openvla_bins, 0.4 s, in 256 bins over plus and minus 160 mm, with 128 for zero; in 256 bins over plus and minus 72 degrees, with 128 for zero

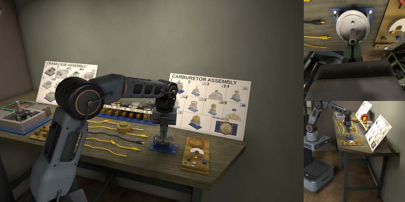R 50 131 796, -1 93 36, 99 5 -10, 3. Base. Camera 514, 2 -93 -37

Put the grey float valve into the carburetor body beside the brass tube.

128 128 128 128 128 128 33 128 128 128
